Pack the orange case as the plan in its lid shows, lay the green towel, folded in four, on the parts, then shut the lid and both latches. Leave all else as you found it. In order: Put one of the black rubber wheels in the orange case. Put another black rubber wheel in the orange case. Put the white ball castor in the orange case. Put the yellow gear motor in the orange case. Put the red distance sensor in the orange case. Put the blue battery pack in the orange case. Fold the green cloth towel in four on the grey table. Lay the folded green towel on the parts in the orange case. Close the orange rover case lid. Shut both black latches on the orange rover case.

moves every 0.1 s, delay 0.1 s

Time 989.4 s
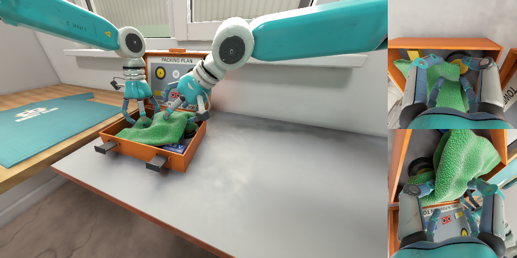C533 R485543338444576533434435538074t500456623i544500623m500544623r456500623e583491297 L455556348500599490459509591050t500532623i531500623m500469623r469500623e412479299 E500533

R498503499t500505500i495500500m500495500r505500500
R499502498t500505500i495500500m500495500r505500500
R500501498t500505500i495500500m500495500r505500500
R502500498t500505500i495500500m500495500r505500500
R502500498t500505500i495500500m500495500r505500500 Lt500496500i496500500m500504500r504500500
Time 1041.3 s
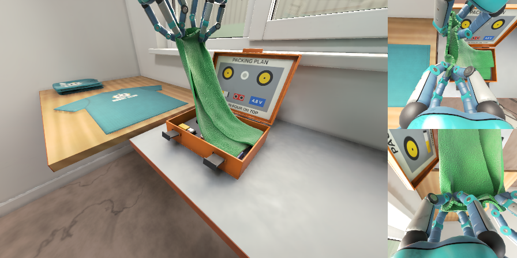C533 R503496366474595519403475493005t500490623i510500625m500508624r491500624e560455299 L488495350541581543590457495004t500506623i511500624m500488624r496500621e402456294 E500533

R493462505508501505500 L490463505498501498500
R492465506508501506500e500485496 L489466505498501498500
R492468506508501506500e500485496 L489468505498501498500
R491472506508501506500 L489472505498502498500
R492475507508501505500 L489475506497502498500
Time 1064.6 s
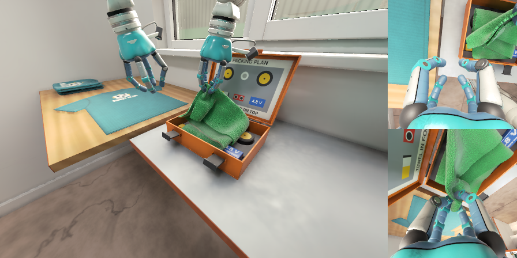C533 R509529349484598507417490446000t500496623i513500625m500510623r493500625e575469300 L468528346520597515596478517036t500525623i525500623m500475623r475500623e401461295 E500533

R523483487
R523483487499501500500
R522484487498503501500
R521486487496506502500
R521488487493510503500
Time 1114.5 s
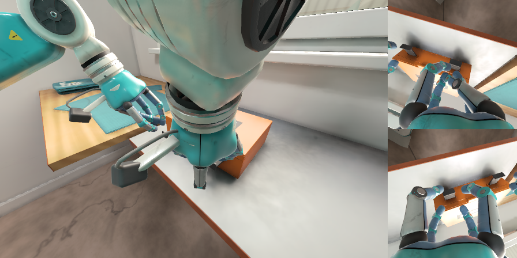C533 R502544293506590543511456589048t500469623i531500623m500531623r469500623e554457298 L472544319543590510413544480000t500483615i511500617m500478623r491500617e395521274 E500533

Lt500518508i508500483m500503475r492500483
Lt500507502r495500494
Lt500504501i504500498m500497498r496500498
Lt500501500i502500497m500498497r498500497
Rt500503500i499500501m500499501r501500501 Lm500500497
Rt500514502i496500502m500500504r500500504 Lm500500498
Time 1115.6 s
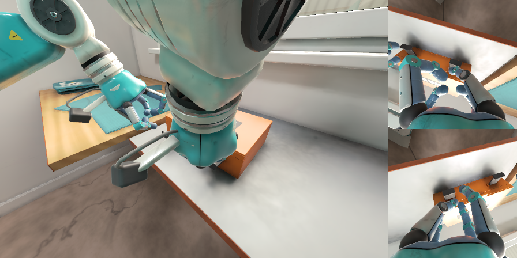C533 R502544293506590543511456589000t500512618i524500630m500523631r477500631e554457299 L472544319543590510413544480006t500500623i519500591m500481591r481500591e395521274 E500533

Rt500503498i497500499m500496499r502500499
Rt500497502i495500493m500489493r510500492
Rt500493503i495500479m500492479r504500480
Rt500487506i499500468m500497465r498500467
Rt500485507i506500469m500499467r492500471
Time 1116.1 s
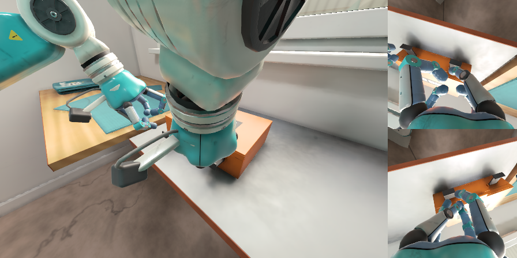C533 R502544293506590543511456589000t500516616i513500622m500520626r490500622e554457299 L473544319543590510413544480006t500500623i519500591m500481591r481500591e395521274 E500533

Rt500485507i507500483m500497473
Rt500494502m500502491r495500494
Rt500497501i503500497m500503497r496500498
Rm500501498r498500497
R500504499 L501503499
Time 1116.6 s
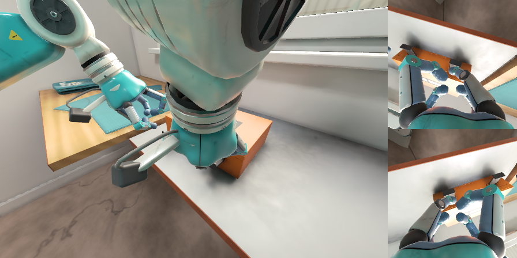C533 R502544293506590543511456589005t500501622i518500593m500519593r482500594e554457299 L473544319543590510413544480006t500500623i519500591m500481591r481500591e395521274 E500533

R500512499 L501511499
R500522500 L500522500
R500532500 L500532500
R504531503 L503530503
R510520509 L509520509
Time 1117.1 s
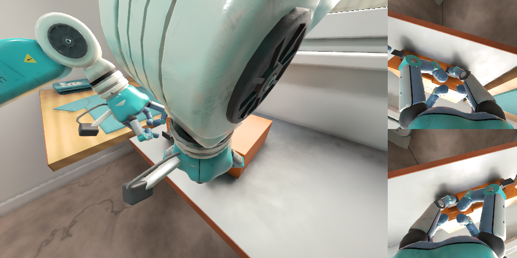C533 R502553293506590543511457589006t500500623i519500591m500520591r481500591e552465299 L473553319543590510413544480006t500500623i519500591m500481591r481500591e395525271 E500533

R512505512e512499502 L512505512
R510491510e511489501 L510491510
R507482508e512483501 L507482508
R508480507e512483501 L507480508
R509482508 L509482508
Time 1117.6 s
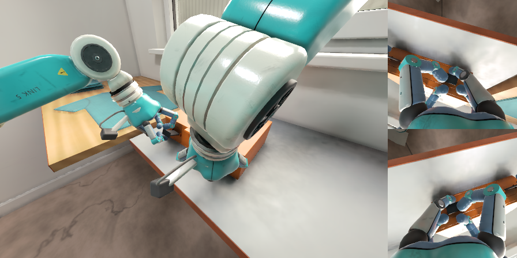C533 R507556298506590543511456589006t500500623i519500591m500520591r481500591e558465300 L477556324543590510413544481006t500500623i519500591m500481591r481500591e401524275 E500533

R509486509 L510485509
R505486504 L505486505
R497483496 L498487497
R499476490 L489482491
R511467489 L481476489
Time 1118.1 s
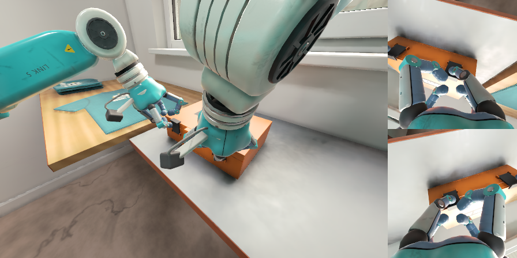C533 R510547301506590543512457589007t500500623i519500591m500520591r481500591e562458299 L480548327543590510412544480006t500500623i519500591m500481591r481500591e403521279 E500533

R523461492e526467493 L475471491
R529461495e533467490 L471469494
R527467496e532472489 L469469496
R520477497e525482491 L472471497
R512486498e515489494 L477476498
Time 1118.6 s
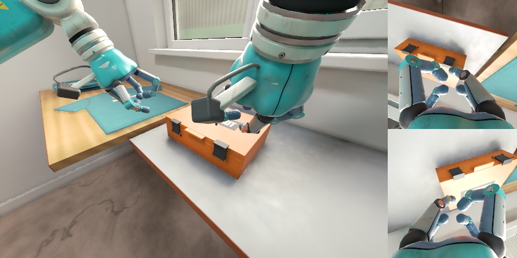C533 R521530297506590543511456589007t500500623i519500591m500520591r481500591e575443295 L467534324543590511413545480006t500500623i519500591m500481591r481500591e392515277 E500533

L484483499
R501498499 L491489499
L496495499
hold
hold
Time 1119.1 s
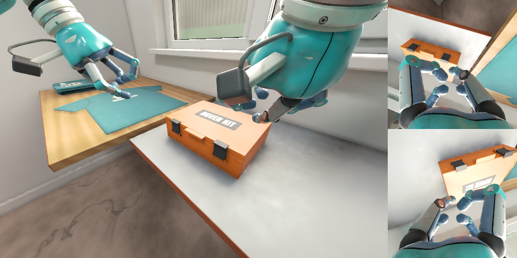C533 R524526297506590543511456589007t500500623i519500591m500520591r481500591e579440294 L459526323543590510413545481006t500500623i519500591m500481591r481500591e387511277 E500533

hold
hold
hold
hold
hold
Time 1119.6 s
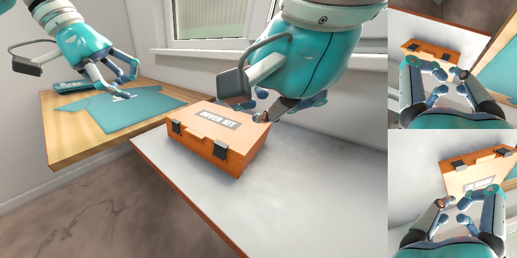C533 R524526297506590543511456589007t500500623i519500591m500520591r481500591e579440294 L459527323543590510413544480006t500500623i519500591m500481591r481500591e387511277 E500533

hold
hold
hold
hold
hold
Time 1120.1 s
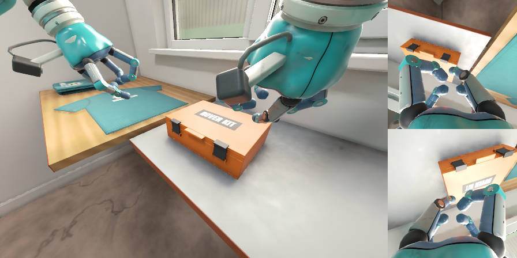C533 R524526297506590543511456589007t500500623i519500591m500520591r481500591e579440294 L459527323543590510413544480006t500500623i519500591m500481591r481500591e387511277 E500533

done
